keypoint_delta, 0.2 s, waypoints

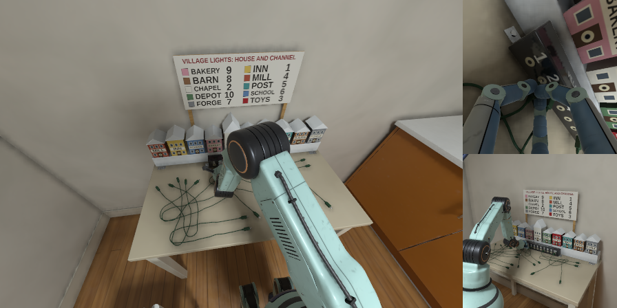R -60 666 557, -12 49 87, 83 -43 36, 1, tips 0 -13 145, 1 0 140, -11 7 146. Base. Camera 1503, 0 71 70, 100 0 0

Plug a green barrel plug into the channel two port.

R499500514500500499500500499t500517491i490494492m522487484 B499500500
